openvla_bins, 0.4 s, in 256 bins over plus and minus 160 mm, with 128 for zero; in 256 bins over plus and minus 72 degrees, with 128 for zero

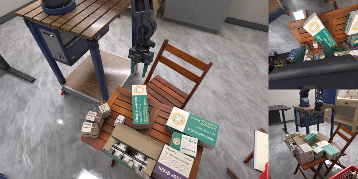R 19 -85 821, -14 79 59, 89 36 -27, 53. Camera 1331, 0 -61 -79

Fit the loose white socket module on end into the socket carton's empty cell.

91 204 129 120 125 130 111
